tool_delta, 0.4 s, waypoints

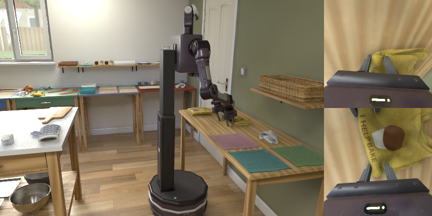R 563 655 1858, 22 95 22, 95 -26 16, 37. L 524 655 1995, 29 95 -10, 93 -26 25, 38. Base. Camera 676, 0 27 96, 100 0 0

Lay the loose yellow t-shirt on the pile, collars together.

R500499501500500500482 L501499502499500500484 B500499500
